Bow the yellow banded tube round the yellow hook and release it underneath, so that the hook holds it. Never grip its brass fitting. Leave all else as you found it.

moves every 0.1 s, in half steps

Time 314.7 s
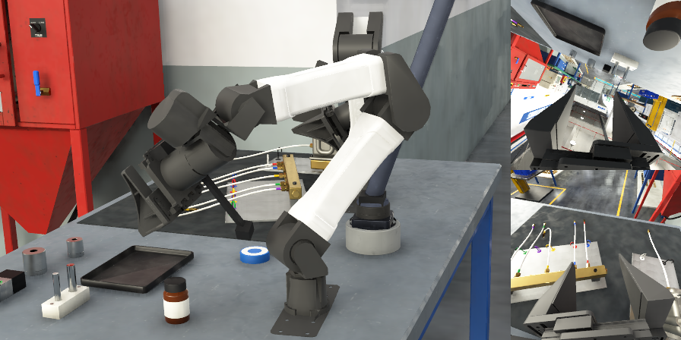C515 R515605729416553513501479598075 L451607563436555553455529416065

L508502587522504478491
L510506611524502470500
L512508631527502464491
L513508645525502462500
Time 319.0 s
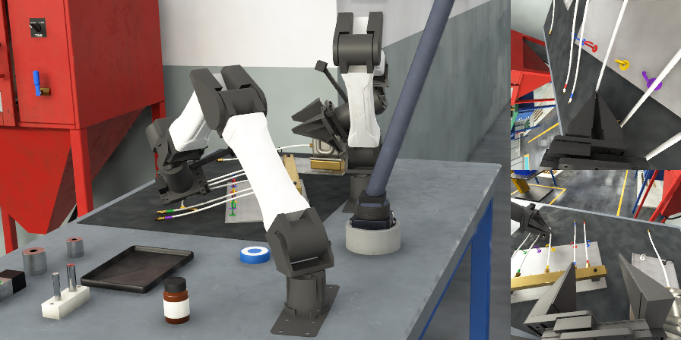C515 R515605729416553513501479598075 L464632696513562577528572437002

L498464494502510528500
L501458482504512532500
L506466468506516532500
L513486459504518530500
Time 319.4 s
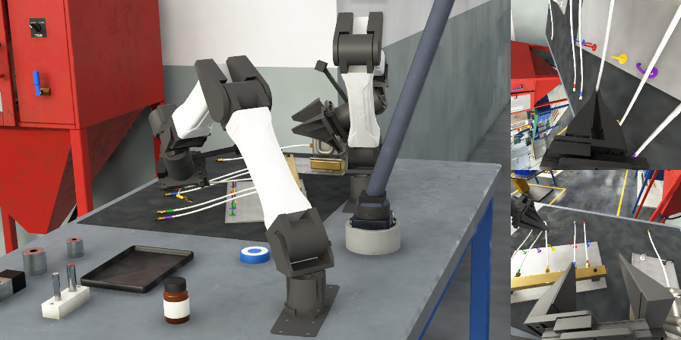C515 R515605729416553513501479598075 L463627692506563577509577437002

L519510465500524528500
L516524479496530526500
L518530495490534523500
L518532505486534521500
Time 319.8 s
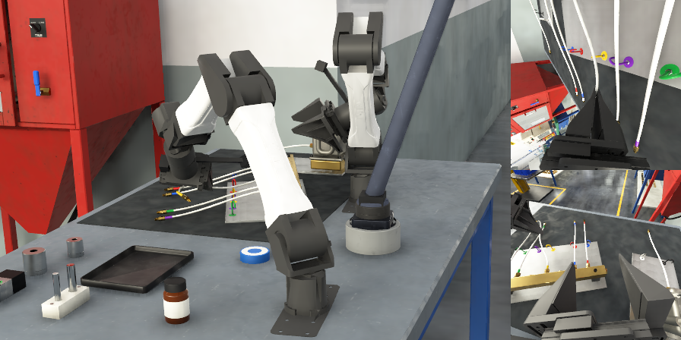C515 R515605729416553513501479598075 L466629688508566575482575436002

L521538516483534519500
L525542520483534515500
L522540524490526505500
L518536523498518496500
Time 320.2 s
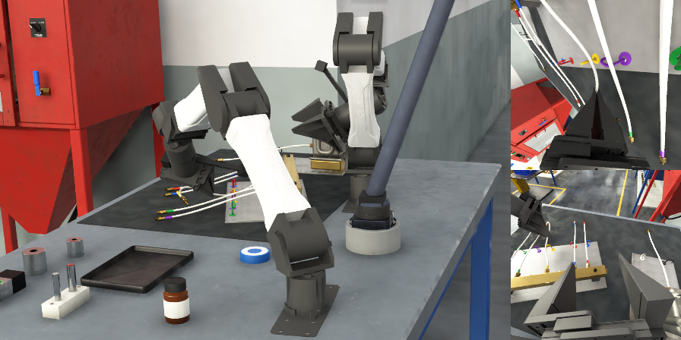C515 R515605729416553513501479598075 L467634693513572568462567436002

L508526525507510490500
L500516526513504489500
L501500516513502491500
L498488504508500495500
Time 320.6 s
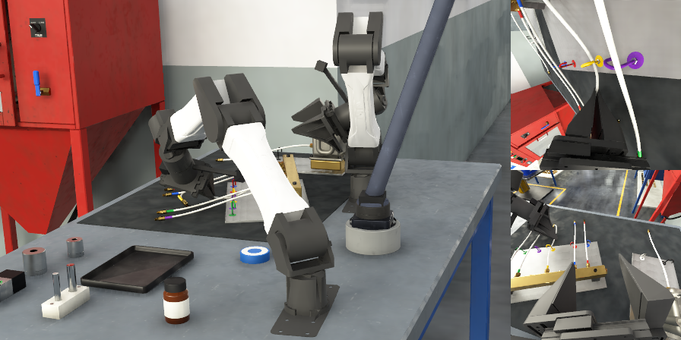C515 R515605729416553513501479598075 L466636697519566573465574442002

L494482494504498498500
L495476492504496500500
L496474496
hold
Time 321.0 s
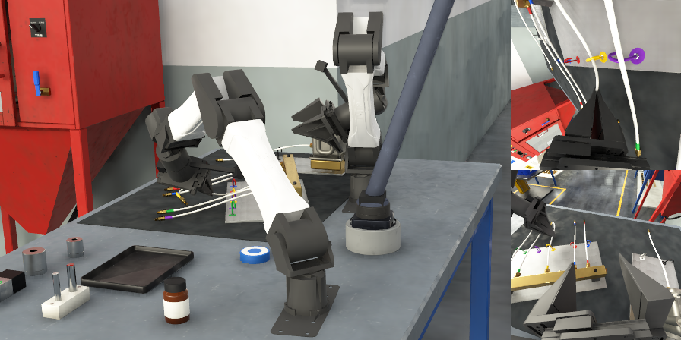C515 R515605729416553513501479598075 L464633696518564575468575443002

hold
hold
L500494500502500502514
hold
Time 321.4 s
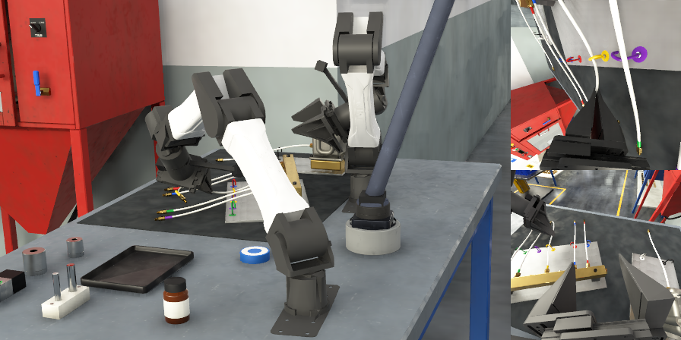C515 R515605729416553513501479598075 L465632696518564575467576443005

hold
hold
L498488500
L497478490
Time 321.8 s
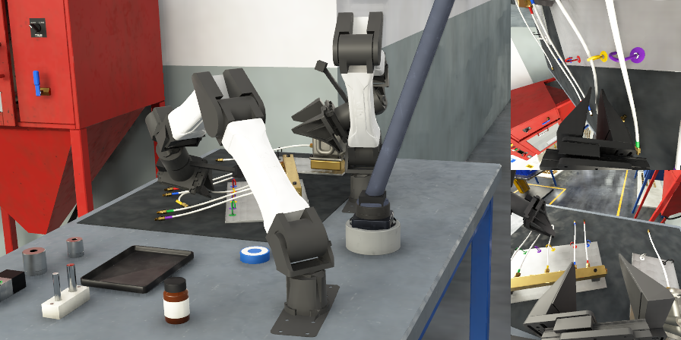C515 R515605729416553513501479598075 L464633696518564575468575443016

L497464480502500502528
L493440461
L488418449504502502540
L486408443504502500533
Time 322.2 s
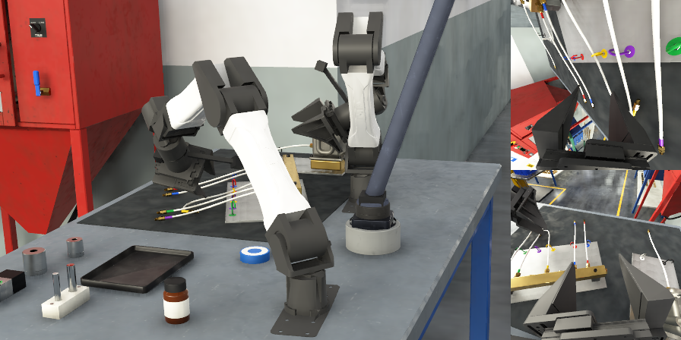C515 R515605729416553513501479598075 L463624689517565574467575443060

L488412445502500500500
L495432456
L498452468
L501476480
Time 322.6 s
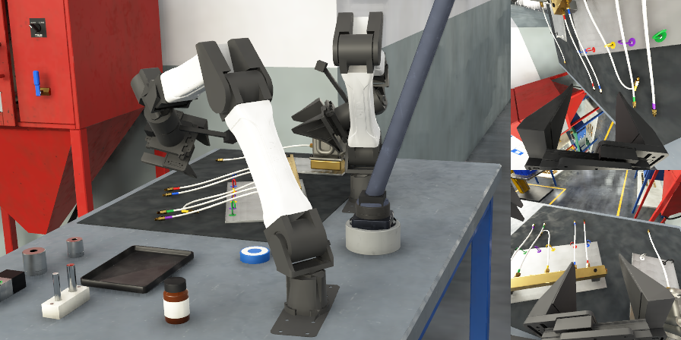C515 R515605729416553513501479598075 L461611680517564575467575444075

hold
hold
hold
L498488498
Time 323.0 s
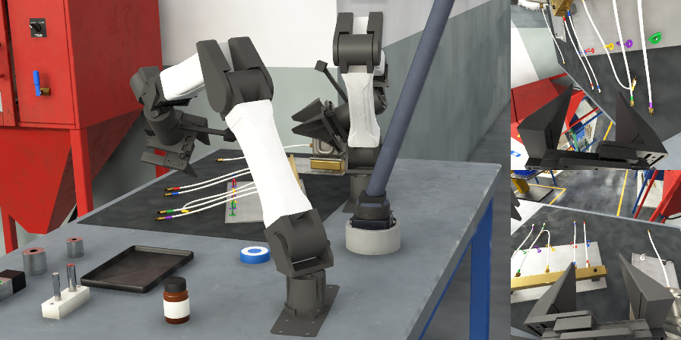C515 R515605729416553513501479598075 L461610679518564574467575443075

hold
hold
hold
hold
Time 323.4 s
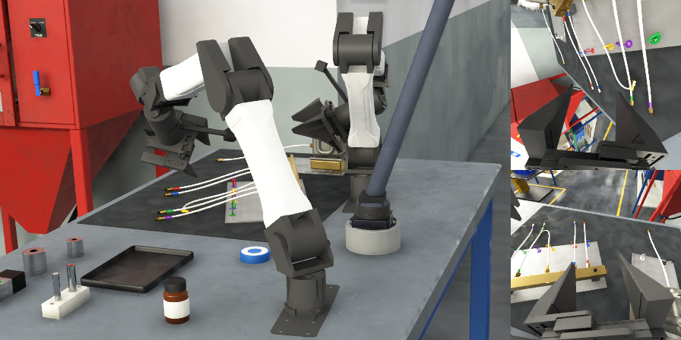C515 R515605729416553513501479598075 L461610679518565574467575443075

done
